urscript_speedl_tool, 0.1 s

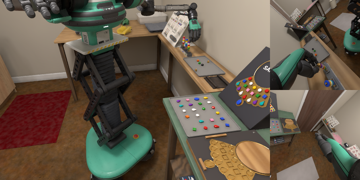R -226 71 418, 0 100 0, 70 0 -72, 30, tips 55 104 74, 27 143 97, 5 153 102, -18 145 97, -40 123 85. L 387 416 1267, 0 100 -1, -3 1 100, 7, tips 15 -35 124, 21 -58 125, 4 -57 125, -13 -55 122, -29 -57 110. Base. Camera 1334, -2 55 84, 100 4 0

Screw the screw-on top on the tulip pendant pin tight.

speedl(in_tool([0.000, 0.000, 0.000, 0.00, 0.00, 0.00]), a=5) # right
rq_move(177) # right
set_thumb([0.000, 0.000, 0.000]) # right
set_index([0.000, 0.000, 0.000]) # right
set_middle([0.000, 0.000, 0.000]) # right
set_ring([0.000, 0.000, 0.000]) # right
set_little([0.000, 0.000, 0.000]) # right
speedl(in_tool([0.000, 0.000, 0.000, 0.00, 0.00, 0.00]), a=5) # left
rq_move(187) # left
set_thumb([-0.001, 0.011, 0.003]) # left
set_index([0.000, 0.000, 0.000]) # left
set_middle([0.000, 0.000, 0.000]) # left
set_ring([0.000, 0.000, 0.000]) # left
set_little([0.003, 0.012, -0.003]) # left
set_base([0.000, 0.000, 0.00])
